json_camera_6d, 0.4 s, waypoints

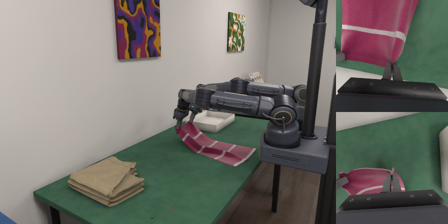R 157 57 1759, -31 91 29, 56 -7 83, 4. L 66 91 1628, -16 85 50, -55 34 -76, 5. Base. Camera 1416, -2 -97 -24
{"right": {"position": [0.157, 0.057, 1.759], "rotation": [-0.770, -0.415, 0.484, 0.559, -0.074, 0.826], "gripper": 0.004}, "left": {"position": [0.066, 0.091, 1.628], "rotation": [0.818, 0.401, -0.413, -0.552, 0.345, -0.759], "gripper": 0.005}, "base": [0.000, 0.000, 0.000]}

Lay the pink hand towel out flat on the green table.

{"right": {"position": [0.157, 0.056, 1.758], "rotation": [-0.769, -0.416, 0.485, 0.561, -0.074, 0.825], "gripper": 0.004}, "left": {"position": [0.066, 0.090, 1.627], "rotation": [0.816, 0.403, -0.413, -0.554, 0.344, -0.758], "gripper": 0.004}, "base": [0.045, 0.000, 0.004]}
